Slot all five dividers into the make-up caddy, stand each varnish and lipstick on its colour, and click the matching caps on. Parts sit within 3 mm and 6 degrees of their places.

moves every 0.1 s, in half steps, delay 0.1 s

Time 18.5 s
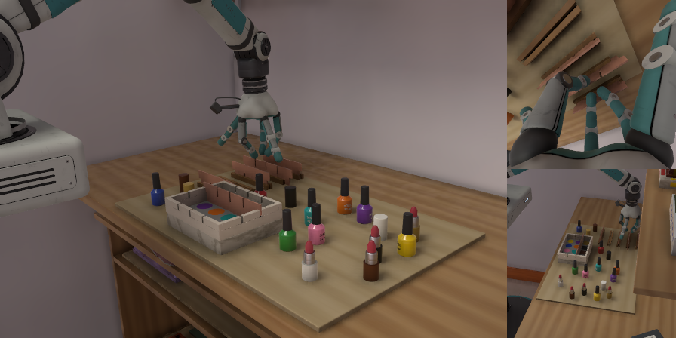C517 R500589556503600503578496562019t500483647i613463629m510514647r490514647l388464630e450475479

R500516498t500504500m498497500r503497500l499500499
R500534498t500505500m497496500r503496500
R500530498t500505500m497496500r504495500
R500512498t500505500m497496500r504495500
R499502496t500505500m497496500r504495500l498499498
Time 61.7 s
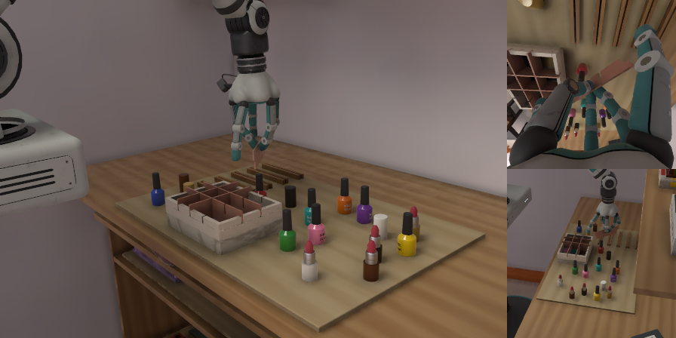C517 R499572510505600499597495477002t500493646i591471644m506507648r493508647l411471645e444445453

R476498418500536502500i499500501r506494496
R474498419500536502500
R476500418500538500500
R476502418498538500500
R476504418498538500500
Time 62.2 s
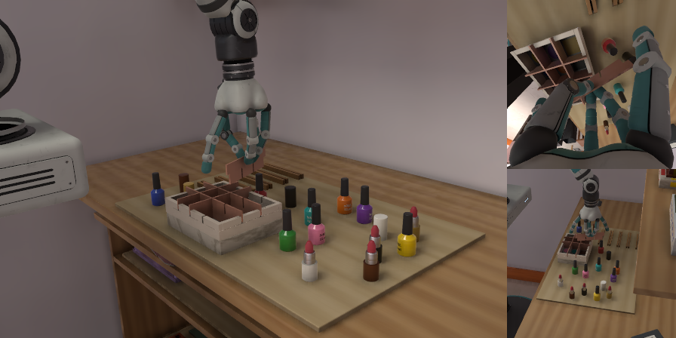C517 R492572488504600498583496444002t500493646i590471645m506507648r494508647l411471645e439437442

R477506420500536500500
R478510430500532500500
R482512444500528500500
R491508467498516500500
R496502488
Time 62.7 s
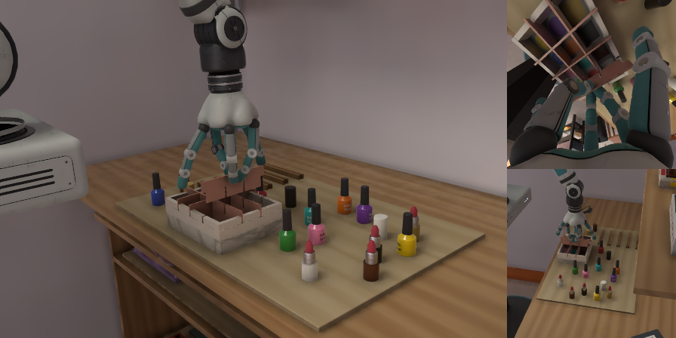C517 R487575471503600497563496423002t500493646i590471646m506507648r494508647l411471645e436433433

hold
hold
R500504498502502500500
R500508498504504497500
R499512496
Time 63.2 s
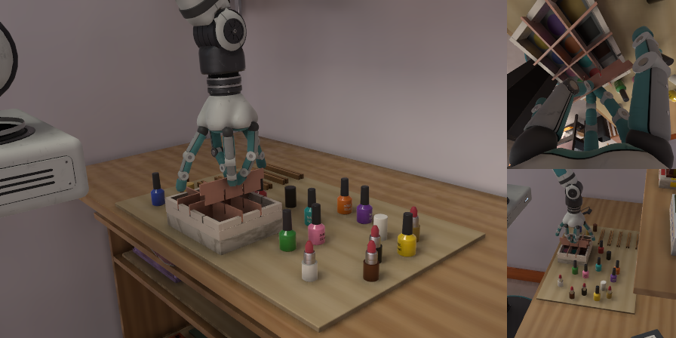C517 R487576470503600497561496421002t500493646i590471646m506507648r494508647l411471645e436433433

R500514498
R500514498
R500514498
R500514498498500502500
R502512498497500505500
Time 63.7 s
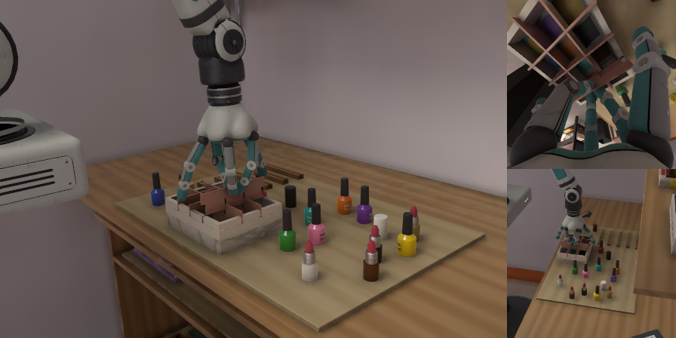C517 R487581470503600498560496420002t500493646i590471646m506507648r494508647l411471645e438434435

R502506498
R500502498498500502500
hold
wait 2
R499500496
R499506496
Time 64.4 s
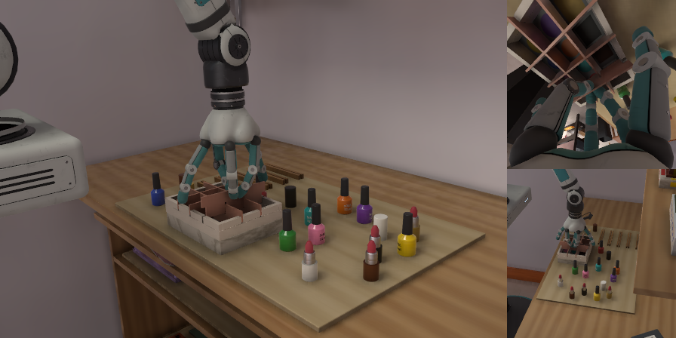C517 R487582470501600495561496421002t500493646i590471646m506507648r494508647l411471645e441436437

R498508498
R498504498
hold
hold
hold
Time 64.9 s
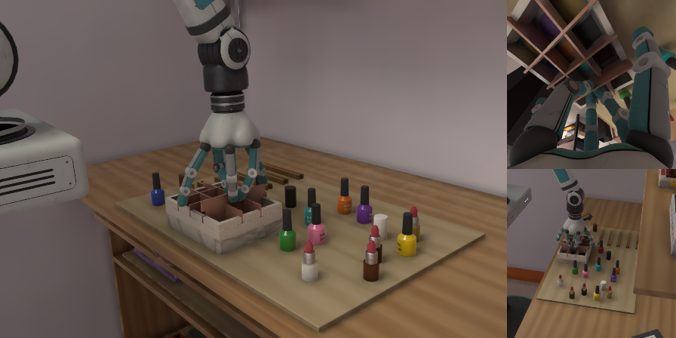C517 R487584470501600495561496421002t500493646i590471646m506507648r494508647l411471645e442436438

R501502496
R501506496
R501506496
R500502498
R498500498
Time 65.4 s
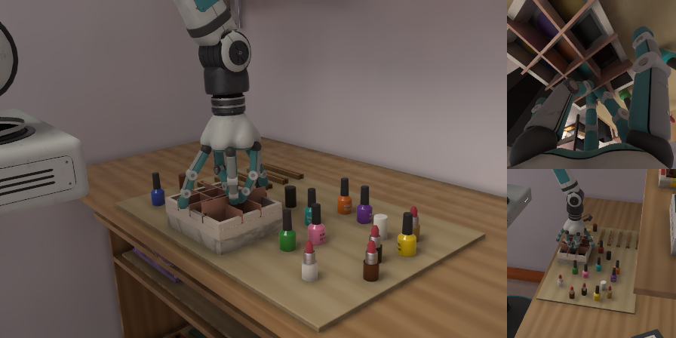C517 R487585469501600496561496421002t500493646i590471646m506507648r494508647l411471645e443437438

R496500501
R496500501
R496500501
R498502498
R500504498
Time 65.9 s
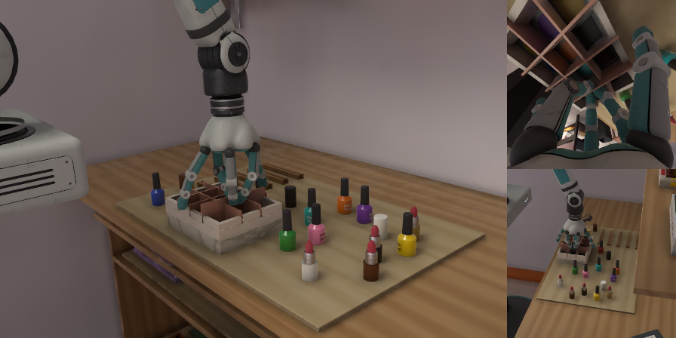C517 R487585470501600496561496421002t500493646i590471646m506507648r494508647l411471645e443437439

R501504496
R503502494
hold
R501500494
R499502496i501500499m494493495r505495496
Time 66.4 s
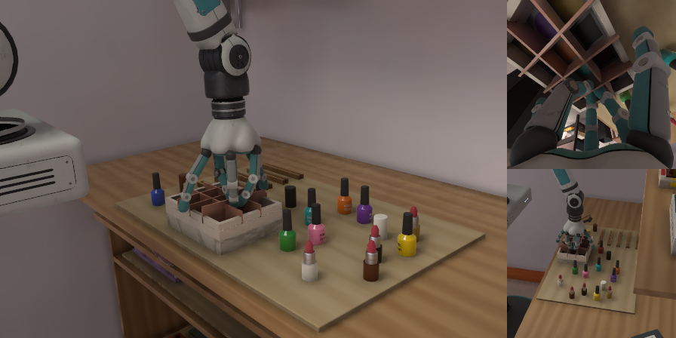C517 R487586469501600496561496421002t500493646i590471646m506507648r494508647l411471645e443437439

R498502500
Ri500500499
Ri499500500
hold
hold
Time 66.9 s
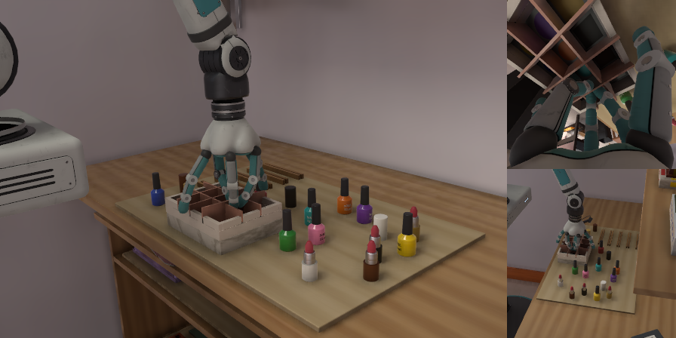C517 R487587470501600495561496421002t500492646i590471645m506507648r494508647l411471645e444438439

R500502498t500503499m497497498r502497498
R500506498t500501500m500499500r500499500
Rt500499500m500501500r500501500
Rm501501500r500501500
R499496496t500499499r500501499
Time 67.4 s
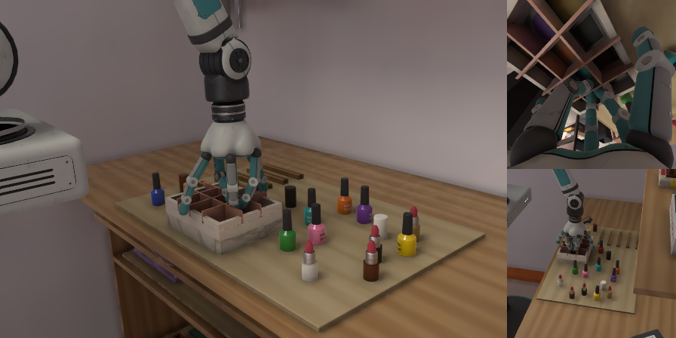C517 R487588470501600495561496421004t500492647i589471645m507508649r493508648l411471645e444438440

R499494496t500499499m501501499r499501499
R500490498t500495499i502500499m502504499r498503499l498500499
R500488498t500495501i512496494m502504499l488496493
R500480498t500496501i516495491m501503499r499502500l487496492
R499472496l487496492
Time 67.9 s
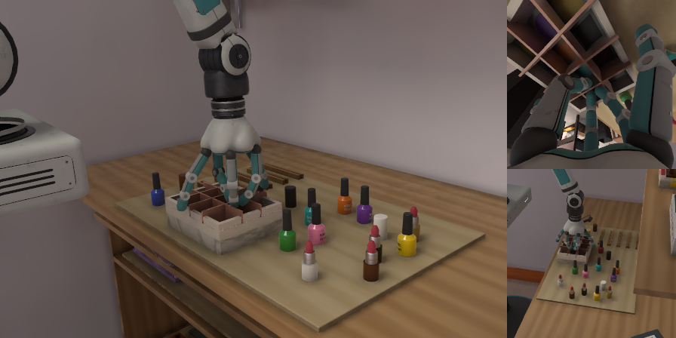C517 R487586470501600496561496421012t500486646i596469642m509511647r491511647l405469642e443437439

R499466496i511496492l488496491
R500468498i509497492l490497492
R500480498l492497493
Ri504499496
hold
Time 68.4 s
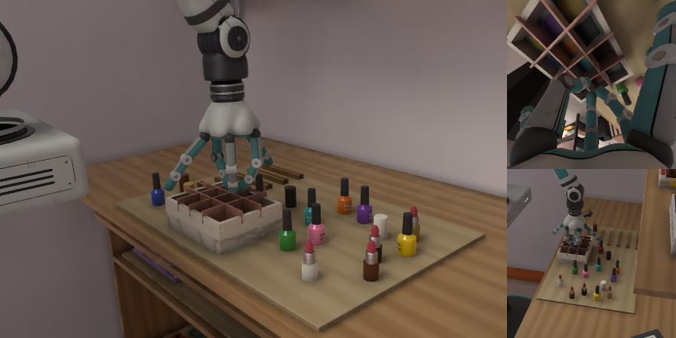C517 R487579470501600496561496421014t500486647i610464631m509512647r491512647l389464631e439434436

Ri502499499
Rt500499500
Rt500489504i497501503m506508504r494509504l503501503
Rt500465508i488504510m520528508r480529508l512504510
Rt500442505i479507515m535548504r465548504l521507515
Rt500441497i477508514m537551496r463551496l523508514
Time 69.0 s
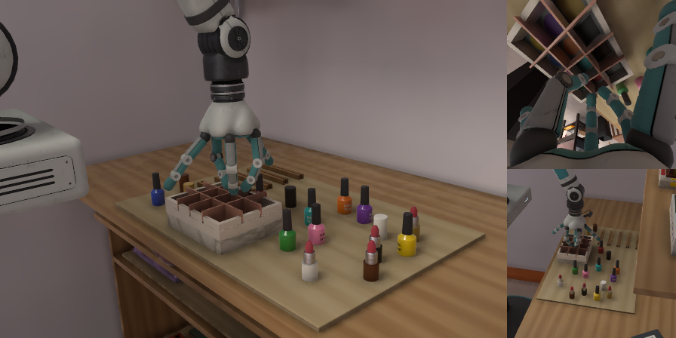C517 R487579470501600496561496421037t500473651i609465632m515521651r485521651l391464632e439434436

Rt500457492i483506509m527537492r473537492
Rt500478493i491503504l509503504
hold
hold
hold
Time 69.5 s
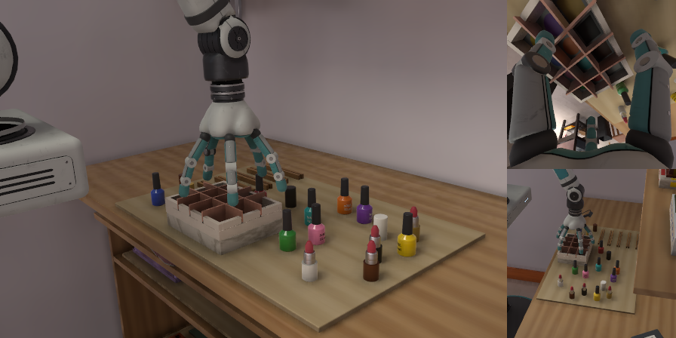C517 R487579470501600495561496421158t500411647i587472646m552571647r448571647l413472646e439434436

R511498478502498500500t500506500i498500500m499499500r501499500l502500500
R524498458502494500500t500510500i494502500m497496500r503496500l505502500
R536498440502492500500t500512500i492503500m495493500r505493500l508503500
R547498429502492500500t500510500i490503500m494492500r506492500l510503500
R551498420502492500500t500507500i490503500m494492500r506492500l510503500
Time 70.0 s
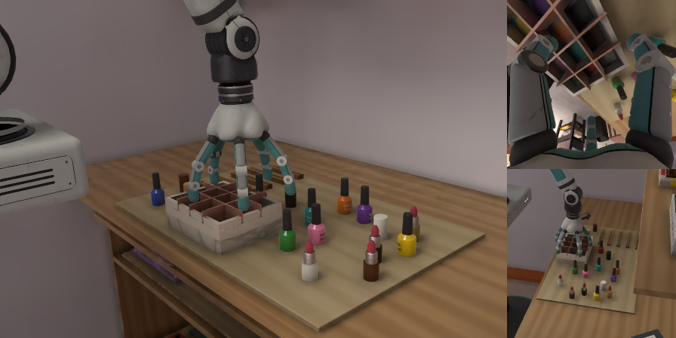C517 R492579462501600497564497423151t500419647i580474647m550568647r450568647l419474647e441434432

R551498418502490500500t500505500i490503500m494492500r506492500l510503500
R551500420502490500500t500504500i490503500m494491500r506491500l510503500
R551500420500490500500t500504500i490503500m494491500r506491500l511503500
R549502420500490502500t500506500i489504500m493491500r507491500l511503500
R548504425502490500500t500507500i489504500m493491500r507491500l511504500
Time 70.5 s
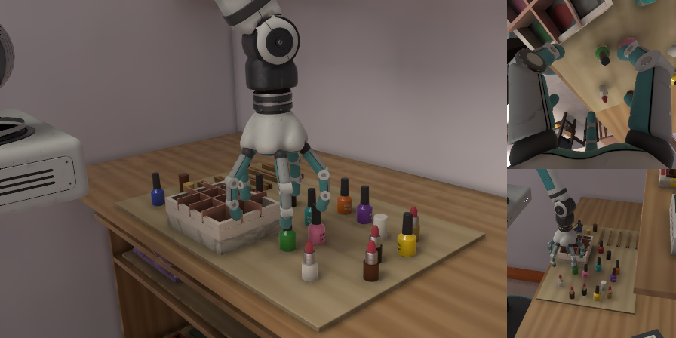C517 R507579441500600499570499429123t500428647i565479647m540555647r460555647l435479647e447436424

R540508438502492500500t500508500i489504500m493491500r507491500l511504500
R528510456500494500500t500508500i489503500m493491500r507491500l511504500
R513506478t500508500i489503500m493491500r507491500l511504500
Rt500508500i489503500m493490500r507491500l511504500
Rt500509500i489504500m493490500r507490500l511504500
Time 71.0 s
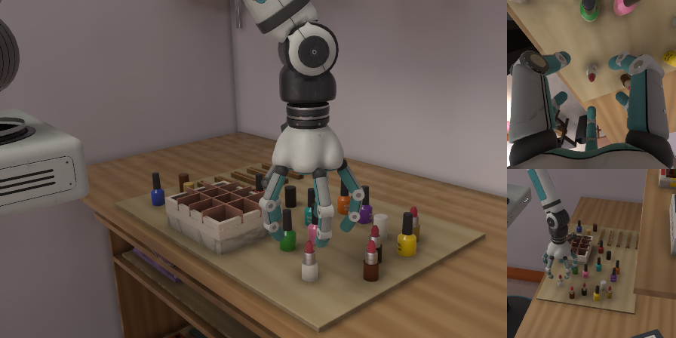C517 R517581426499600501575501434093t500440647i549484647m530542647r470542647l451484647e454439418

Rt500510500i488504500m493490500r507490500l512504500
Rt500510500i488504500m493490500r507490500l512503500
Rt500511500i488504500m493490500r507490500l512503500
Rt500511500i489504500m493490500r507490500l511503500
Rt500511500i489504500m493490500r507490500l511504500
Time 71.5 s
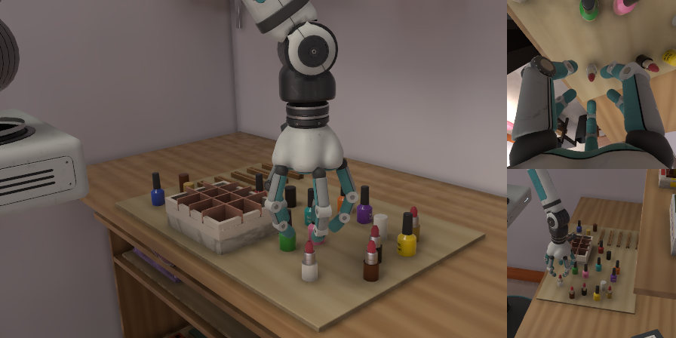C517 R517581427500600500575500434060t500455647i532489647m520528647r480528647l468489647e454439418

Rt500511499i494502499m496495499r504495499l506502499
Rt500511499i494502499m496495499r504495499l506502499
Rt500511500i496501500r503496500
Rt500511500m498497500r502497500l503501500
Rt500507497i488504494m493489494r507489494l512504494
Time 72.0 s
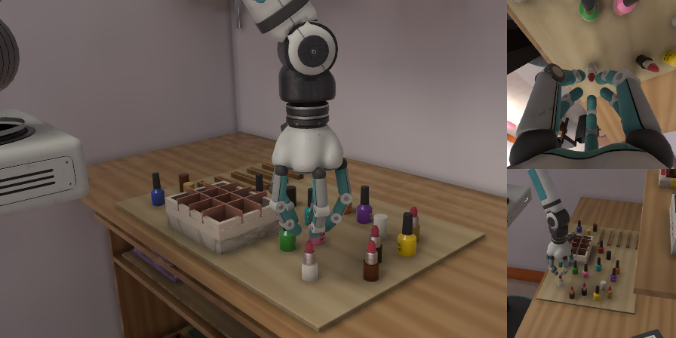C517 R517581427500600500575500434035t500471646i522493646m513519647r486519647l478493646e454439418

R498500500t500501500i499500500m499499500r501499500l501501500
Rt500501501r499501501l499500501
R498498498t500505498i494502497m496496497r504495497l505502497
Rt500500501i502499501m502502501r499502501l498499501
Rt500501500i499500500m501500500r500501500l500500501
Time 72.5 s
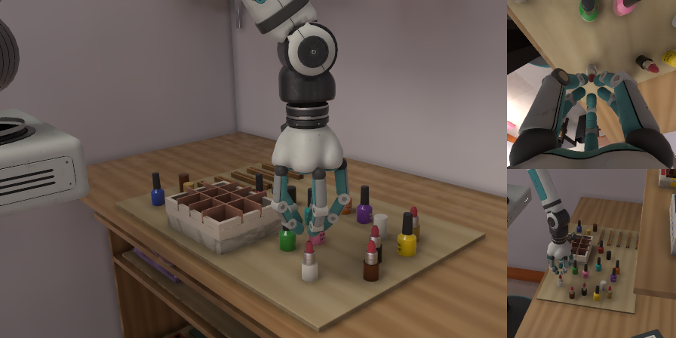C517 R517581427500600500575500434021t500480646i517494646m510514645r490514646l483495645e454439418

R498500498t500499502i505498503m504504503r497505503l495498503
R498504498r498503501
R498510498
R498518498
R498524498i501500500m500501500
